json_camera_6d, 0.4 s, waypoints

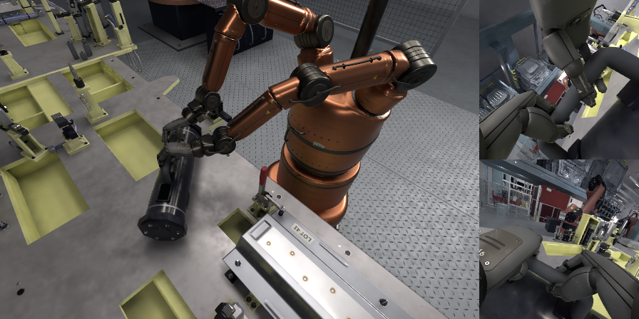R -236 -38 851, -14 96 23, -98 -11 -15, 3, tips 11 29 105, 17 47 106, 4 42 104, -10 42 103. L -250 10 809, -63 64 43, 75 39 53, 4, tips 13 -26 105, 18 -43 106, 3 -41 105, -11 -41 103. Camera 784, 1 -67 -74
{"right": {"position": [-0.236, -0.038, 0.851], "rotation": [0.121, 0.252, -0.960, -0.983, -0.105, -0.151], "gripper": 0.003, "thumb": [0.011, 0.029, 0.105], "index": [0.017, 0.047, 0.106], "middle": [0.004, 0.042, 0.104], "ring": [-0.010, 0.042, 0.103]}, "left": {"position": [-0.250, 0.010, 0.809], "rotation": [-0.170, -0.664, 0.728, 0.755, 0.387, 0.529], "gripper": 0.004, "thumb": [0.013, -0.026, 0.105], "index": [0.018, -0.043, 0.106], "middle": [0.003, -0.041, 0.105], "ring": [-0.011, -0.041, 0.103]}}

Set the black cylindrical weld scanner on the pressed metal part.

{"right": {"position": [-0.240, -0.086, 0.800], "rotation": [0.212, 0.236, -0.948, -0.973, -0.039, -0.227], "gripper": 0.000, "thumb": [0.018, 0.067, 0.082], "index": [0.016, 0.023, 0.092], "middle": [0.004, 0.033, 0.099], "ring": [-0.010, 0.041, 0.103]}, "left": {"position": [-0.245, -0.036, 0.758], "rotation": [-0.268, -0.649, 0.712, 0.737, 0.337, 0.585], "gripper": 0.000, "thumb": [0.018, -0.067, 0.081], "index": [0.015, -0.020, 0.092], "middle": [0.004, -0.032, 0.099], "ring": [-0.010, -0.035, 0.100]}}
